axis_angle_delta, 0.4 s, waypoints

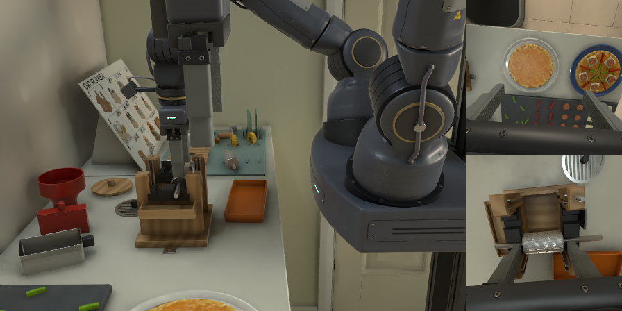R 438 58 979, 0 0 -100, 0 -100 0, 64. L 338 451 1180, 0 0 -100, 0 100 0, 110. Base. Camera 288 909 1304, 5 -94 -34, -100 -4 -4

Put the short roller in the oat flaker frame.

right position: -0.2 -5.7 2.6; rotation: 0.00 0.00 -1.00 19.8; gripper: 7.2
left position: 0.0 0.0 0.0; rotation: 0.70 -0.72 0.04 0.1
base: 0.0 0.0 0.0
